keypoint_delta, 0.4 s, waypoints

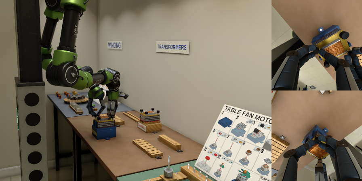R -122 390 1437, -6 100 0, -25 -2 -97, 8, tips 0 -14 144, 12 12 146, -12 11 146. L -220 392 1458, -2 100 -4, 98 1 -22, 7, tips 0 14 145, 12 -10 146, -12 -11 147. Base. Camera 1340, 0 17 98, 100 -2 0

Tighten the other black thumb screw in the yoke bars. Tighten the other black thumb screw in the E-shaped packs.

R498500503488499500515499490t500497500i500501500m500502500 L497500501512500511498500484t500503500i500497500m500497500 B500499500
